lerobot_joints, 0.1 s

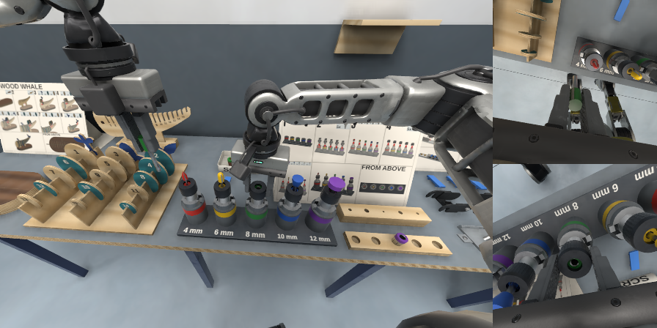R joints 97 36 -92 116 -85 89 106, 372 -100 152, 1 0 -100, 44 90 0, 41. L joints 115 33 -91 100 -68 99 -127, 410 112 287, 0 0 -100, -27 -96 0, 15. Torso joints 431. Base. Camera 123 -18 462, 73 -16 -66, -21 -98 0
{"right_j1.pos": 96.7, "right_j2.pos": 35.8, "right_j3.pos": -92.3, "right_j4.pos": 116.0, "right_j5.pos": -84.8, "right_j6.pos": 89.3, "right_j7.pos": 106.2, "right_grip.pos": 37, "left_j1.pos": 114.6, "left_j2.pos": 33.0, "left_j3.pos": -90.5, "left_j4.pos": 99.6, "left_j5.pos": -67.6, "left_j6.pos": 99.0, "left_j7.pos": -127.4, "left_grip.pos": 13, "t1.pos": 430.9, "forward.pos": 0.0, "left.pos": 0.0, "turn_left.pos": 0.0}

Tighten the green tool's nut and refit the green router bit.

{"right_j1.pos": 96.9, "right_j2.pos": 36.1, "right_j3.pos": -92.5, "right_j4.pos": 116.4, "right_j5.pos": -84.6, "right_j6.pos": 88.7, "right_j7.pos": 134.3, "right_grip.pos": 1, "left_j1.pos": 114.6, "left_j2.pos": 33.1, "left_j3.pos": -90.5, "left_j4.pos": 99.6, "left_j5.pos": -67.6, "left_j6.pos": 99.1, "left_j7.pos": -127.4, "left_grip.pos": 0, "t1.pos": 430.8, "forward.pos": -0.2, "left.pos": 0.0, "turn_left.pos": 0.0}
